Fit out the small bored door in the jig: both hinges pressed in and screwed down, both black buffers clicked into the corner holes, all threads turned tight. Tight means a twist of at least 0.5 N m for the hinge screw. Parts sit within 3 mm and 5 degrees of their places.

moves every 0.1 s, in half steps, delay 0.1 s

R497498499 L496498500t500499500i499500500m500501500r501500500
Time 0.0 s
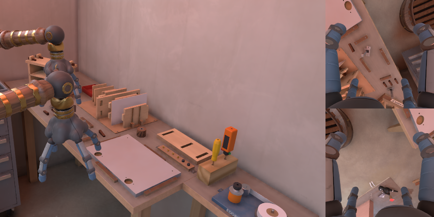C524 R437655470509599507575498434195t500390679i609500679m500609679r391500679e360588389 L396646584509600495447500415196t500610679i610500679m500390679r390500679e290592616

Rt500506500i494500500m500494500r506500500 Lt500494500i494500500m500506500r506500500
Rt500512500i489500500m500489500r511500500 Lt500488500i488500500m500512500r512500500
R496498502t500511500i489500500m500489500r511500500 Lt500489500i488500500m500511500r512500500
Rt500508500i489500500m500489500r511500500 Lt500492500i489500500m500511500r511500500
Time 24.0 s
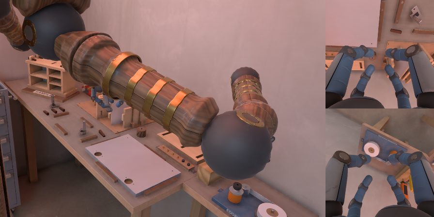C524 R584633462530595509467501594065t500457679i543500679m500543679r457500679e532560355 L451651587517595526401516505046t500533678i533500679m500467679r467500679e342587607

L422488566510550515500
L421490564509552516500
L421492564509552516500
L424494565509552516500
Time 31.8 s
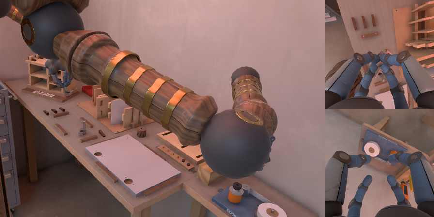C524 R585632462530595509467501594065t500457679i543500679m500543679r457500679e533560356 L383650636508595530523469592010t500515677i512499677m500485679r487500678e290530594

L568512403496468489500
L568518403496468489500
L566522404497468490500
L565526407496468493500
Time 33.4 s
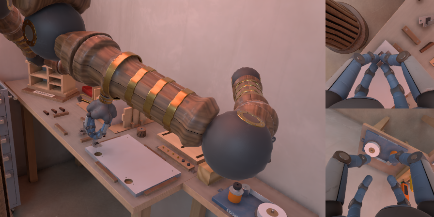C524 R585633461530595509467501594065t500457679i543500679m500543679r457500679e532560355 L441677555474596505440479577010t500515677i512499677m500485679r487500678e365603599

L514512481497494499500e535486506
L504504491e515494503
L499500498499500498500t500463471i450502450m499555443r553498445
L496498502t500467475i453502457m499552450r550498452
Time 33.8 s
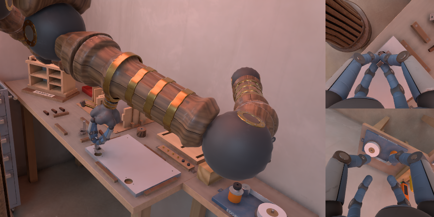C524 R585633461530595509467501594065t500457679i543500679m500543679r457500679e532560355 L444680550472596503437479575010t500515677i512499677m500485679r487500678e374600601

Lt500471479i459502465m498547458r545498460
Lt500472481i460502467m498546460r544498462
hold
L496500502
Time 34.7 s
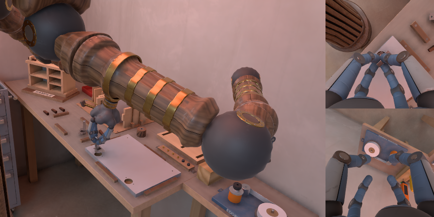C524 R585633461530595509467501594065t500457679i543500679m500543679r457500679e532560355 L444680551472596503437480575011t500515678i512499678m500485679r486500678e373600601

L496490497497498499500e507480512
L495488496e506476515
L493486495496498497500e503478514
L495488496
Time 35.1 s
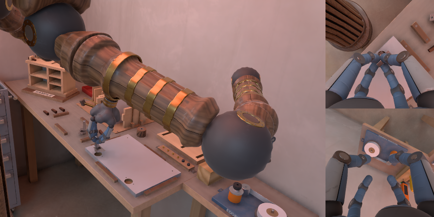C524 R585633461530595509467501594065t500457679i543500679m500543679r457500679e532560355 L444679550473596502437481575011t500515678i512499678m500485679r486500678e374597603

L496492497t500470478i458501464m498548456r546497458
L497498499t500466474i453501457m498552449r550498451
L496506500t500463470i450501450m498555442r553498444
L496508500t500461468i448501447m499557438r555498441
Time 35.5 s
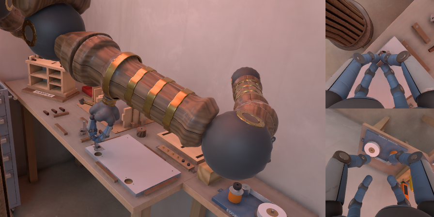C524 R585633461530595509467501594065t500457679i543500679m500543679r457500679e532560355 L443677550474596500436482575010t500515678i512499678m500485679r487500678e374595604

L498508501
L498506501
hold
L497500499499500498500
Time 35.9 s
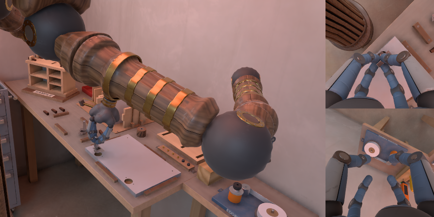C524 R585633461530595509467501594065t500457679i543500679m500543679r457500679e532560355 L443679550473596500436482575010t500515678i512499677m500485679r487500678e374596604

hold
hold
L497502499
L497506499
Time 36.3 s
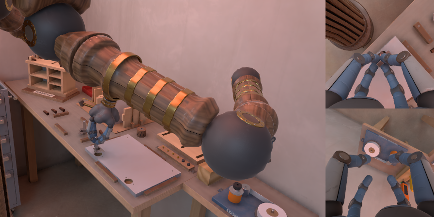C524 R585633461530595509467501594065t500457679i543500679m500543679r457500679e532560355 L443679550474597500436483575010t500515678i512499677m500485679r487500678e373596604

L497508499
L497508499
L498508501
L496508502
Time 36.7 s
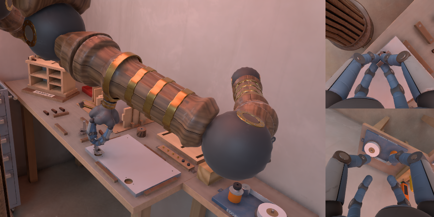C524 R585633461530595509467501594065t500457679i543500679m500543679r457500679e532560355 L443681550474597500436483575010t500515678i512499677m500485679r487500678e374597603

L496508500
L496508500
hold
hold
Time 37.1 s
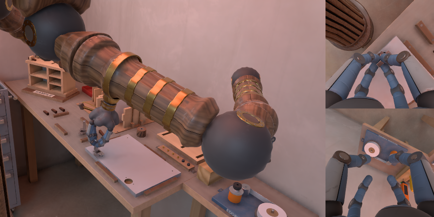C524 R585633461530595509467501594065t500457679i543500679m500543679r457500679e532560355 L443683550474597500436483575010t500515678i512499677m500485679r487500678e373597603

hold
L498500501
L498502501i449502448m498557437r555497440
L497504499
hold
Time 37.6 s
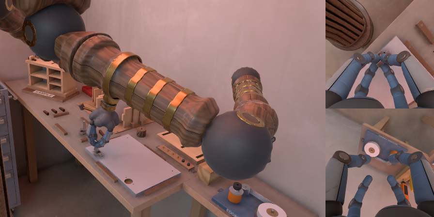C524 R585633461530595509467501594065t500457679i543500679m500543679r457500679e532560355 L443684550474597500436483575010t500515678i512499677m500485679r487500678e373598603

L497500499
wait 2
L498502501
L498504501
L497506499
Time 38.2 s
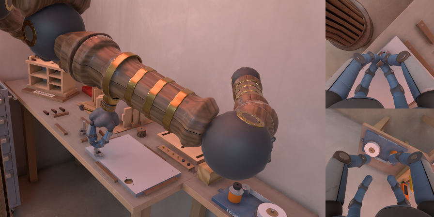C524 R585633461530595509467501594065t500457679i543500679m500543679r457500679e532560355 L443684550474597500436483575010t500515678i512499677m500485679r487500678e373598603

hold
hold
L496502502
L496496502
L496488502
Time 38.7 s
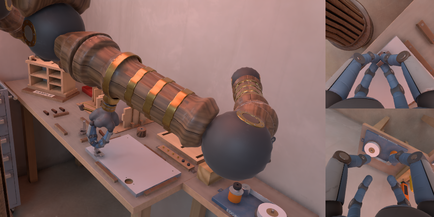C524 R585633461530595509467501594065t500457679i543500679m500543679r457500679e533560356 L443684550474597500436483575010t500515678i512499677m500485679r487500678e373598603

L497484504
L497488506
L497494506
L497498504
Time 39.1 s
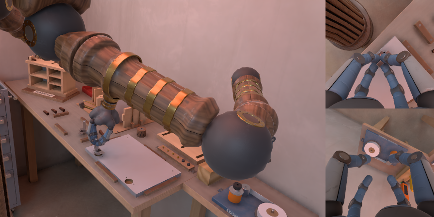C524 R585633461530595509467501594065t500457679i543500679m500543679r457500679e532560355 L443682550474597500436483575010t500515678i512499677m500485679r487500678e373597603

hold
Lt499462469i449501449m498557436r555497439
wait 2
L497502499
L496506500499498498500
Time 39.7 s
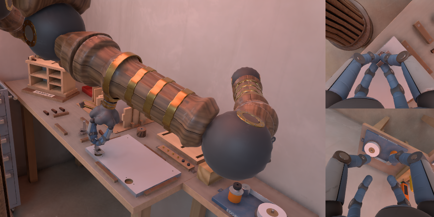C524 R585633461530595509467501594065t500457679i543500679m500543679r457500679e532560355 L443682551474597500436483575010t500515678i512499677m500485679r487499678e373596603

L496510502
L498510501
L497508499
L497508499501500497500
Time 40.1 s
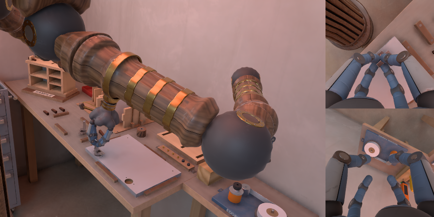C524 R585633461530595509467501594065t500457679i543500679m500543679r457500679e532560355 L443684551475597499435483574010t500515678i512499677m500485679r487499678e372597603

L497506499
L497502499500500500500
hold
hold
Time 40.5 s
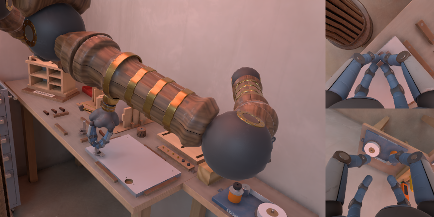C524 R585633461530595509467501594065t500457679i543500679m500543679r457500679e532560355 L443685551475597500435484574010t500515678i512499677m500485679r487500678e372598603

L496504500
L496506500
L496508500
L497508499
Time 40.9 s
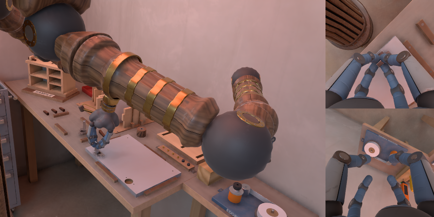C524 R585633461530595509467501594065t500457679i543500679m500543679r457500679e532560355 L443686551475597500435484574010t500515678i512499677m500485679r487500678e372598603

L497510499
L496512500
L496516500
L496518502
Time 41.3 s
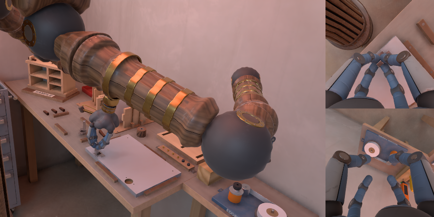C524 R585632461530595509467501594065t500457679i543500679m500543679r457500679e532560355 L443687551475597500435484574010t500515678i512499677m500486678r487500678e372598602

L496518502t500460466i447500444m499555442r554500443
hold
hold
L496508500t500478485i468500476m499534476r533500476
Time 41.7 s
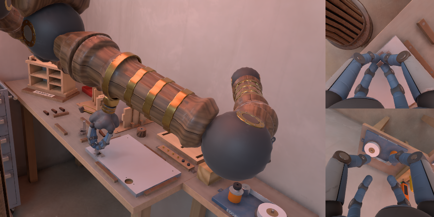C524 R585633461530595509467501594065t500457679i543500679m500543679r457500679e533560356 L444687551475597500435484574010t500515678i512500677m501486678r487500678e372599602

L496500500t500500501i499500500m500501500r501500500
L496500500t500501500i501500500m500499500r499500500
Lt500501499m500499499r499500499
Lt500501499i501500499m500499499r499500499
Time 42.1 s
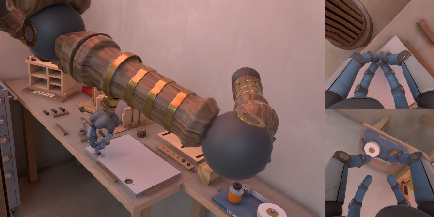C524 R585633462530595509467501594065t500457679i543500679m500543679r457500679e533560356 L444687551475597500435484574015t500517679i515500679m501483679r485500679e372599602

L496498500t500502499i501500499m500499499r499500499
L497482499t500509500i511500500m500491500r490500500
L496464502t500514501i517500501m499483500r482500500
L494444506505496493500m499485500
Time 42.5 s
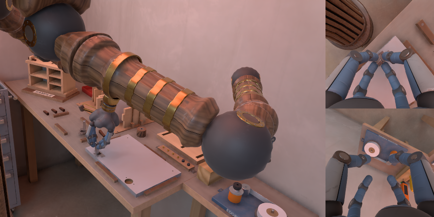C524 R585633461530595509467501594065t500457679i543500679m500543679r457500679e532560355 L443685551475597500435484574026t500524678i520500678m501478678r479500678e372598603

L489434513509492484500m499492501r491500501
L478442526515486473500
L467454539521480463500
L461468549521476459500
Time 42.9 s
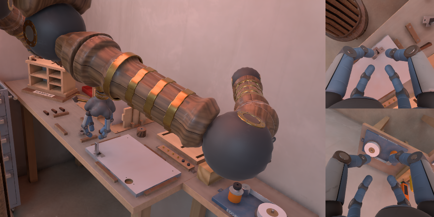C524 R585633461529595509467501594065t500457679i543500679m500543679r457500679e532560355 L441672556491599507427488567046t500532679i532500679m500467679r467500679e363593606

L457478555516474459500
L454486566509466467500
L449492578503458476500
L448502588496454484500
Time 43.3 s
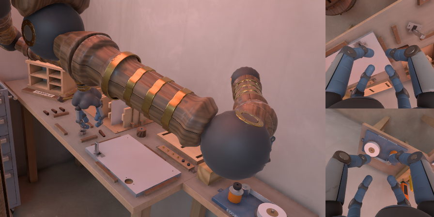C524 R585632461530595509467501594065t500457679i543500679m500543679r457500679e532560355 L433667570515597519412504547046t500532679i532500679m500467679r467500679e333590603

L445510590493452492500
L447516586495454496500
L451520582499460494500
L457524567502470492500
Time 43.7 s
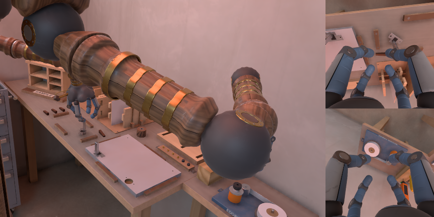C524 R585633461530595509467501594065t500457679i543500679m500543679r457500679e533560356 L421670590514597520402512513046t500532679i532500679m500467679r467500679e311589593

L466524551505478493500
L477522533505486493500
L486516519503492494500
L491508509503496496500
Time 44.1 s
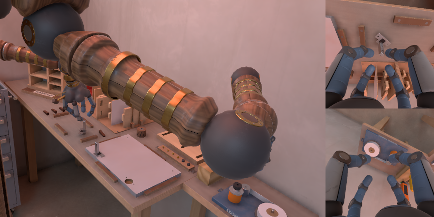C524 R585632462530595509467501594065t500457679i543500679m500543679r457500679e533560356 L415675600517595525402518498046t500532679i532500679m500467679r467500679e301590585

L498502501502498499500
L499500498
hold
hold
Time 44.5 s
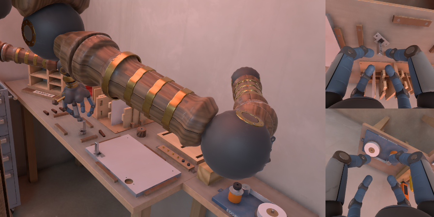C524 R585633462530595509467501594065t500457679i543500679m500543679r457500679e533560356 L415676601517595526402518497046t500532679i532500679m500467679r467500679e300591584

hold
hold
L499498498
hold
L499500498
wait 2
L500506500
L501516502
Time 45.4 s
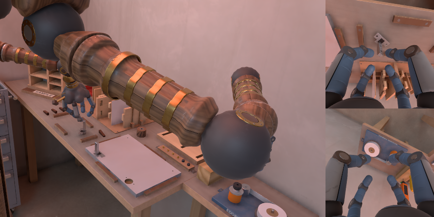C524 R585632462530595509467501594065t500457679i543500679m500543679r457500679e533560356 L415676601517595526402518497046t500532679i532500679m500467679r467500679e300591584

L504530507500502500500
L506538511
L505536509
L502532508
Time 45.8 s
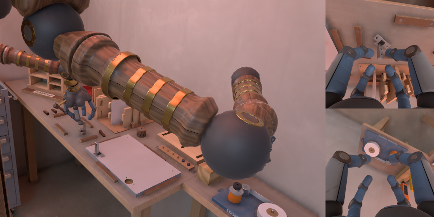C524 R585632461530595509467501594065t500457679i543500679m500543679r457500679e533560356 L416682602517595525402518498046t500532679i532500679m500467679r467500679e302593584

L501524506
L501516502
L498508501
hold
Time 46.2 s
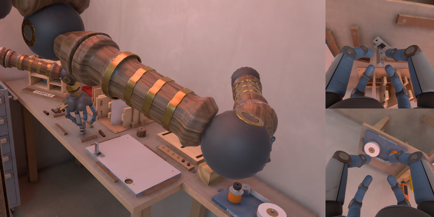C524 R585632462530595509467501594065t500457679i543500679m500543679r457500679e533560356 L417688604517595526402518498046t500532679i532500679m500467679r467500679e304596583

hold
Lt500497500i497500500m500504500r503500500
Lt500495500i495500500m500506500r505500500
Lt500495500i495500500m500506500r505500500
Lt500495500i495500500m500506500r505500500
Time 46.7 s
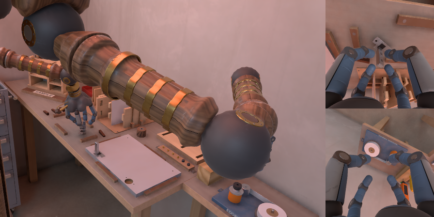C524 R585633462530595509467501594065t500457679i543500679m500543679r457500679e533560356 L417688604517595526402518498038t500529679i529500679m500471679r470500679e304596583

Lt500495500i495500500m500506500r505500500
Lt500495500i495500500m500506500r505500500
Lt500495500i494500500m500506500r505500500
Lt500495500i494500500m500507499r505500500
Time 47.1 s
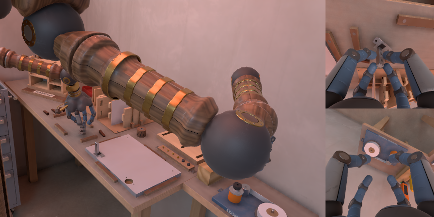C524 R585633462530595509467501594065t500457679i543500679m500543679r457500679e533560356 L417688604517595526402518498025t500523679i524500679m500478680r476500679e304596583

Lt500495500i494500500m500507499r505500500
Lt500495500i494500500m500506500r506500500
Lt500495500i494500500m500505500r506500500
Lt500495500i494500500m500506500r506500500
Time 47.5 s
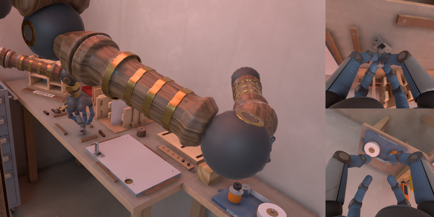C524 R585633462530595509467501594065t500457679i543500679m500543679r457500679e533560356 L417688604517595526402518498012t500516679i517500680m500485680r481500680e304596583

Lt500492496i487500493m500513493r513500493
Lt500476483i464500472m500536472r536500473
Lt500463468i448500448m500552447r552500449
Lt500460464i445500441m500555440r555499442
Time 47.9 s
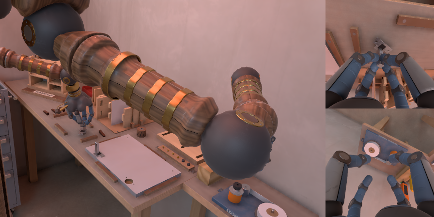C524 R585633461530595509467501594065t500457679i543500679m500543679r457500679e533560356 L417688604517595526402518498007t500514679i515500679m500487679r484501679e303596583

L499496498m500554442r554499444
L499480498
L499460498500502500500
L508440486499512503500t500462466i446501442m501554441
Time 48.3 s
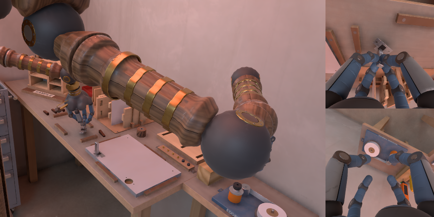C524 R585633462530595509467501594065t500457679i543500679m500543679r457500679e533560356 L417685604517595525402518498005t500513677i514499678m499488678r485500678e303595583

L521426468498526505500
L535430447497538506500
L546440431497548506500
L552454424500552504500
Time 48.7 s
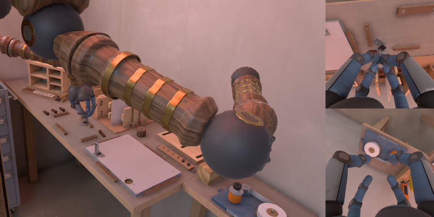C524 R585632462530595509467501594065t500457679i543500679m500543679r457500679e533560356 L422672597518596521402515515005t500513677i514499678m500488678r485500678e306587592

L551468422502554504500
L547478424505554502500
L546484427510552501500
L545488427513552502500
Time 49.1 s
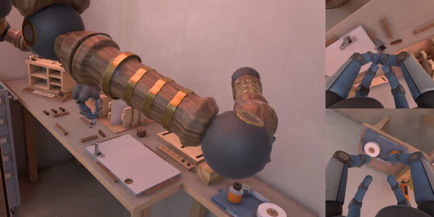C524 R585633462530595509467501594065t500457679i543500679m500543679r457500679e533560356 L435664578523596515419511558005t500513677i514499678m500488678r485500678e320580603

L545492429511552503500
L546496431512552505500
L544498430513552507500
L544500430513552507500
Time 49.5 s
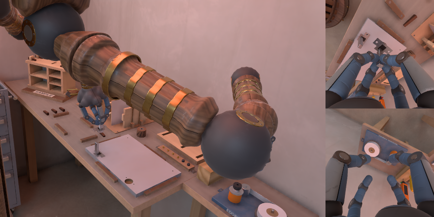C524 R585632461530595509467501594065t500457679i543500679m500543679r457500679e533560356 L444663564525596514444502583005t500513677i514499678m500488678r485500678e341578611

L543502433513552507500
L543504433513552507500
L544506430511552508500
L544508430509552511500
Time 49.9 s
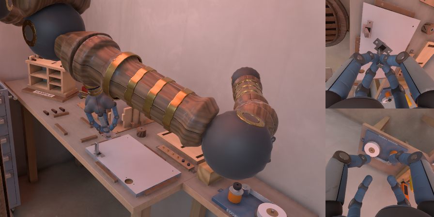C524 R585633461530595509467501594065t500457679i543500679m500543679r457500679e533560356 L456664547526596514487489599005t500513677i514499678m500488678r485500678e368575615

L543510433505552513500
L546510434499552514500
L546514434494550515500
L544518435490548515500
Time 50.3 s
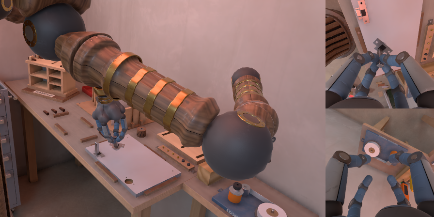C524 R585633461530595509467501594065t500457679i543500679m500543679r457500679e533560355 L466667531519598507528488595005t500513677i514499678m500488678r485500678e396571611

L544520435485548515500
L545524436482546512500
L542528440481542511500
L536532448482534508500
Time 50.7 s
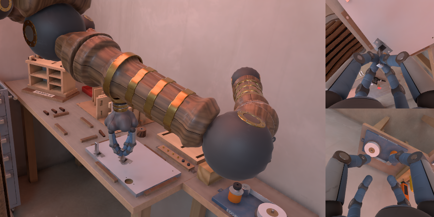C524 R585633461530595509467501594065t500457679i543500679m500543679r457500679e533560355 L477672516508599492561502579005t500513677i514499678m500488678r485500678e414568604

L527532458484526504500
L517528472489518501500
L509520484493510499500e515510485
L502510492
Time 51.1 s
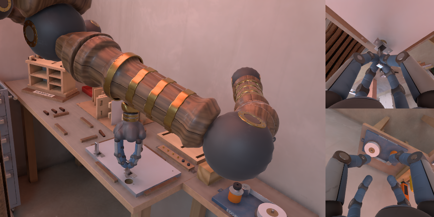C524 R585633461530595509467501594065t500457679i543500679m500543679r457500679e532560355 L482679507501598481575512566005t500513677i514499678m500488678r485500678e422572598

L497502499499502498500
L496500502
Lt500462468i446502442r554498445
hold
hold
